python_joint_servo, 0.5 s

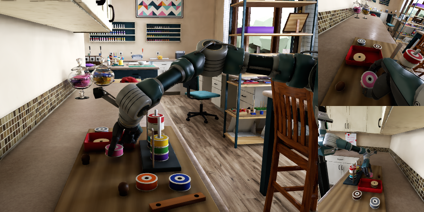R joints 100 1 -118 65 -106 92 -21, 679 -13 52, 41 1 -91, 4 -100 0, 49, tips 16 13 125, 24 76 125, 6 77 126, -10 40 60, -21 40 54. Torso joints 685. Base. Camera 373 745 366, 21 -95 -22, -98 -21 0
arm.servo_j([1.745, 0.026, -2.053, 1.130, -1.855, 1.614, -0.363])
arm.gripper.move(0.049)
arm.move_thumb(0.016, 0.013, 0.125)
arm.move_index(0.024, 0.076, 0.125)
arm.move_middle(0.006, 0.077, 0.126)
arm.move_ring(-0.010, 0.040, 0.060)
arm.move_little(-0.021, 0.040, 0.054)
torso.move(0.685)
base.move(0.000, 0.000, 0.000)

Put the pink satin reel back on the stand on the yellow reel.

arm.servo_j([1.762, 0.033, -2.046, 1.143, -1.849, 1.619, -0.374])
arm.gripper.move(0.034)
arm.move_thumb(0.016, 0.026, 0.123)
arm.move_index(0.023, 0.070, 0.125)
arm.move_middle(0.006, 0.070, 0.124)
arm.move_ring(-0.009, 0.041, 0.057)
arm.move_little(-0.021, 0.041, 0.051)
